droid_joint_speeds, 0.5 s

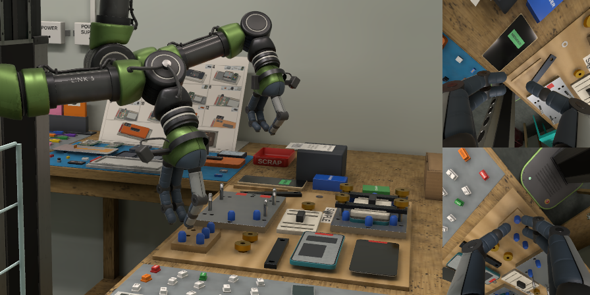R joints -36 -24 119 -38 -84 -106, 320 -131 63, 0 1 -100, -79 62 1, 17, tips 0 -18 146, 12 16 147, -12 17 147. L joints 36 -12 121 41 -100 108, 366 340 129, 0 0 -100, 68 -73 0, 28, tips 0 23 129, 12 -22 130, -12 -22 130. Torso joints 731. Base. Camera 669 -1224 411, -25 95 -20, 97 26 3

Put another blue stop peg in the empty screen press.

[0.00, 0.01, -0.13, -0.01, 0.10, 0.08, 0.93, 0.000, 0.011, 0.000, 0.000, -0.012, 0.000, 0.000, -0.010, 0.000, 0.00, 0.00, 0.00, 0.00, 0.00, 0.00, 0.77, 0.000, 0.000, 0.000, 0.000, 0.000, 0.000, 0.000, 0.000, 0.000, 0.000, 0.000, 0.000, 0.000]
